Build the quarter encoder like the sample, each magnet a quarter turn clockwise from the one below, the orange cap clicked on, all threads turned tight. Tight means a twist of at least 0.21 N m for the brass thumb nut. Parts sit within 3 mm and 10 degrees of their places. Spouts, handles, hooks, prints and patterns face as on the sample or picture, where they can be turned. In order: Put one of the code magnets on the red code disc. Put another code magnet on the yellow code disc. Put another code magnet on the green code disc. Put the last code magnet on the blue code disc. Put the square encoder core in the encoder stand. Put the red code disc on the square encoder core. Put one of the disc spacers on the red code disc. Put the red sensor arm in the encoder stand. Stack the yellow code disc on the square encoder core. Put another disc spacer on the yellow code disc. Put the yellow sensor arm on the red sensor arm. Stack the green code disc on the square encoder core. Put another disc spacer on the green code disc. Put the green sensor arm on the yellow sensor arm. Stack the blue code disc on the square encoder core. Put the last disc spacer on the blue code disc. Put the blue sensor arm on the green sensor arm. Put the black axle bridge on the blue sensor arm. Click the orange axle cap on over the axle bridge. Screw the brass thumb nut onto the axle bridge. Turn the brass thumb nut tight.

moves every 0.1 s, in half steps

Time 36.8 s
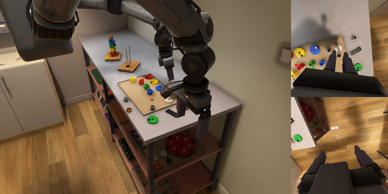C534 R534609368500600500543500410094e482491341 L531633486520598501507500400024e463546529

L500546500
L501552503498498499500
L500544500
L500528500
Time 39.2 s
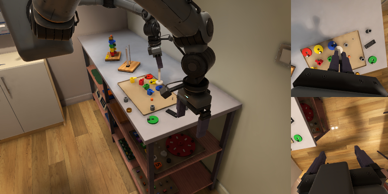C534 R534609368500600500543500410094e482491341 L517627512521598499498500400011e449542559

L456472588499510502500e440472573
L456472588499510502500
L456472588500508500500
L454474587500508500500
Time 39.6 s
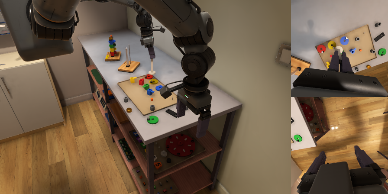C534 R534609368500600500543500410094e482491341 L507620532521598497491499400011e435537574

L454472587500508500500
L454472587500508500500
L454472587500508500500
L456470588500510500500
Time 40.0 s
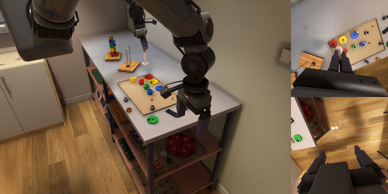C534 R534609368500600500543500410094e482491341 L497614551521598496485499401011e418534585

L454472587499510502500
L454472587501508503500e434476523
L454472587502508501500e437466517
L456472588500508500500e438470514
